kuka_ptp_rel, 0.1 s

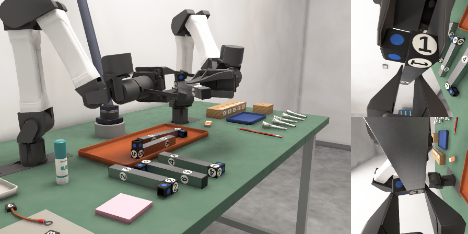R joints 40 -3 156 -70 34 -87, 271 31 1002, -11 99 7, 4 8 -100, 46. L joints 22 4 136 -42 32 80, 338 6 990, 17 -98 -8, 3 9 -100, 25. Camera 868 -680 1103, -63 74 -22, 76 65 1

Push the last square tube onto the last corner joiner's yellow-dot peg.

R: PTP_REL {A1 -0.21, A2 0.00, A3 0.00, A4 0.01, A5 -0.35, A6 -0.04}
R: GRIP(35.9)
L: PTP_REL {A1 0.09, A2 0.01, A3 0.00, A4 -0.06, A5 0.22, A6 0.00}
L: GRIP(14.5)
